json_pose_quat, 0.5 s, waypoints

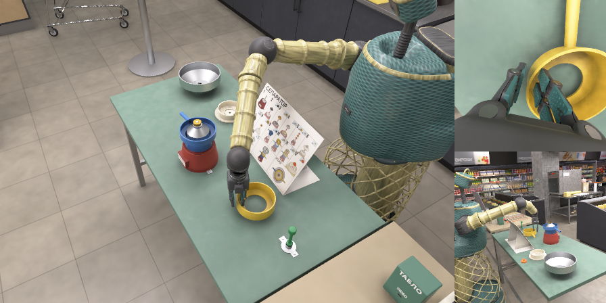R 745 275 49, 0 1 -100, -100 10 0, 26. Base. Camera 939 1122 1192, -12 -69 -71, -98 17 0
{"arm": {"position": [0.745, 0.275, 0.049], "rotation": [0.001, -0.671, 0.741, 0.003], "gripper": 0.026}, "base": [0.000, 0.000, 0.000]}

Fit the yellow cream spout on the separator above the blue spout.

{"arm": {"position": [0.744, 0.275, 0.055], "gripper": 0.000}}
